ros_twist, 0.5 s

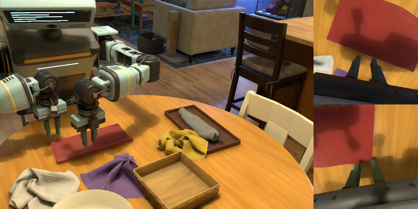R 375 -89 48, 6 0 -100, 20 -98 1, 27. L 509 7 63, -6 0 -100, -20 98 1, 26. Base. Camera 1423 -283 717, -75 47 -47, 51 86 5

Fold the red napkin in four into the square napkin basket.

right_twist: {linear: {x: 0.011, y: 0.005, z: -0.026}, angular: {x: 0.02, y: 0.01, z: -0.33}}
right_gripper: {position: 0.027}
left_twist: {linear: {x: -0.002, y: -0.148, z: -0.046}, angular: {x: -0.02, y: -0.01, z: -0.33}}
left_gripper: {position: 0.026}
cmd_vel: {linear: {x: 0.000, y: 0.000}, angular: {z: 0.000}}
